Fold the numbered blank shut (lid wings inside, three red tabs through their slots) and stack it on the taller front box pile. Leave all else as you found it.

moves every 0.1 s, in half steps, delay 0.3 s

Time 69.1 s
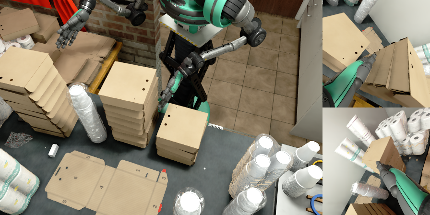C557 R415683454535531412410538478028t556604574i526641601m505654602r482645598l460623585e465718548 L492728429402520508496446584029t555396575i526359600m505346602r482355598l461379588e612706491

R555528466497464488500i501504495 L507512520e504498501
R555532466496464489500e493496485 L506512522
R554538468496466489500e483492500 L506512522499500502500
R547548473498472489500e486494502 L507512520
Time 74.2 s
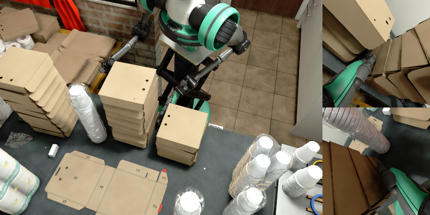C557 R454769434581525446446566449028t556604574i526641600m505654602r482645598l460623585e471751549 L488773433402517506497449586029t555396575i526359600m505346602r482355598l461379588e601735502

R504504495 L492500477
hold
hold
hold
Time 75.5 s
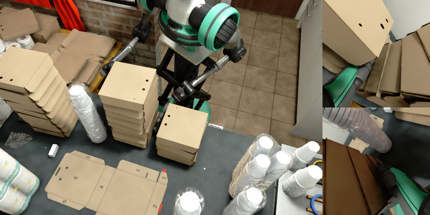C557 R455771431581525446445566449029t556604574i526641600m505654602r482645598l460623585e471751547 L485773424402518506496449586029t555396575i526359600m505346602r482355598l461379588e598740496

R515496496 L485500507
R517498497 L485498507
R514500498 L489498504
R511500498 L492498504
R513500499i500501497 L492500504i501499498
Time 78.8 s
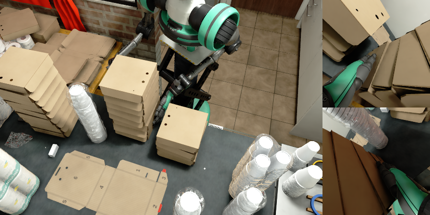C557 R461770439578528444442566452030t555604574i527645596m505653600r482645598l460623585e476751556 L482772432402520503492451587028t555396574i526358597m504348603r482352592l460379587e592735508

Rm500496504 L495496506500502503500i500503503
Rm500497504r501499501 Li500502503
Ri500498502
R507500500m501497504r501500500 Li500501502m502504504
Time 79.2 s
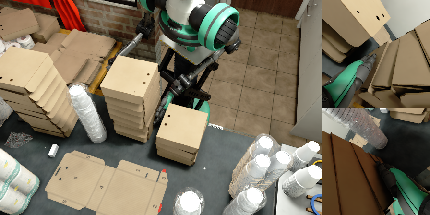C557 R460770439578528444442566452028t556604574i527642598m505652603r483643600l460623585e475751556 L483772432402521503492451587028t555396574i526358598m504349604r482356597l460379587e592735508

R507504500m501497504 L494498508i501499500
R507508500 L494500508m502503504e500512483
Rm500498502r500501499 L494504508e503512480
Ri499499501m500499501r499502498 L496506505i500501500m502503503e503512480
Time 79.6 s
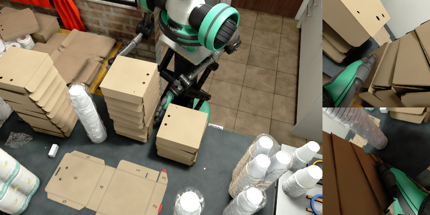C557 R460770439578528444442566452028t556604574i527642598m504652603r484643600l460623585e476751556 L483772432402521502492451587028t555396574i526358599m504349604r482356597l460379587e592735508

Ri499500500m499500501 L499502502i500501501e507512478
Ri498500500r499501499 L504500501i500500499e512512477
Ri498500500 L507498500i500501502m501503504e515510476
Rm499496504 L508498499502502501500e515508473
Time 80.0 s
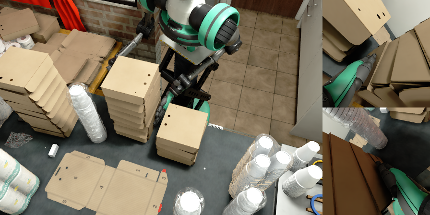C557 R461770439578528444442566452028t556604574i528642598m505652603r483644598l460623585e476751556 L482773432402521502492451587030t555396574i527356596m505347602r482355597l460378587e593736506

Rm499495505 L508494496511504498500i500501501m501502503e520514460
Rm499496504 L506490492522506497500l500498497e525520439
Ri501501500m499499501 L504488491528506496500e526524425
R504500501500500500500i501501499m499500500 L504488491529506494500i500498497e524522416
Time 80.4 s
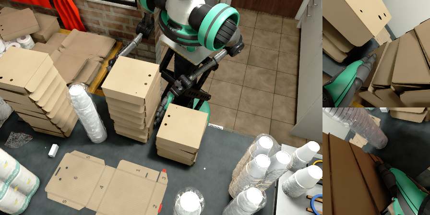C557 R461771439578528444442566452029t556604574i526642598m505653603r483645598l460623585e476751556 L483773432402520504493449586029t555396574i527357597m505348604r482355597l460378587e598737502

Rm499500500 L503488492529506494500m499501501e521522411
R503500500m499500500 L503486492531508495500i499497496m498501501
Rm499500500 L503488492532508494500i499497495m498501500
R502500501 L503488492529506494500i499497495m498500500
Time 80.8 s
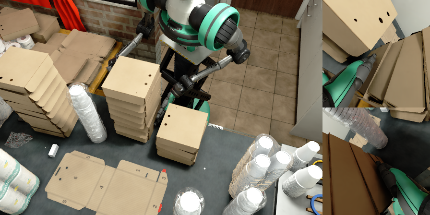C557 R461771439578528444442566452029t556604574i527643597m504653602r483645598l460623585e476751556 L485770430403523511493434574027t555396574i527359600m506349605r482355597l461379587e604740486

L502492497518504496500m498500500
Li501499499m498499499
Rm500499500 Lm499500499
Li501498498
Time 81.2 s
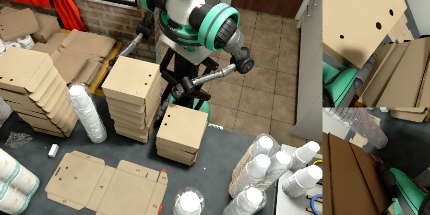C557 R461771439578528444442566452030t556604574i527643597m504654601r483645598l460623585e476751556 L485768428405523520493419559028t555396574i526358599m505348604r482355597l461379587e604742476

Rm500499501 Li500499498m500499499
Rm500498502 Lm501499499e511498458
Le524488423
Rm500499502 L503500500e528482409
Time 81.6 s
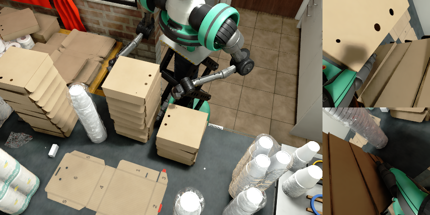C557 R461771439578528444442566452029t556604574i527643597m504654601r483645598l460623585e476751556 L485767429405524521493419558029t555396574i527357598m504348602r482355597l461379587e604742476

Rm500499501 Le522478409
Rm501499502 L502500501e516476410
Le511472411
Li501497496e506470415
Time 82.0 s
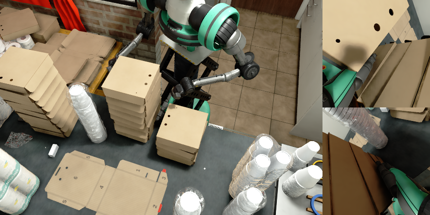C557 R461771439578528444442566452029t556604574i527643597m504654601r483645598l460623585e476751556 L485768428405524521493419558029t555396574i526359600m504347602r482355597l461378587e611738460

Rm500499501 Li501497495e500468418
Li501497495e496468425
Li501497495
hold
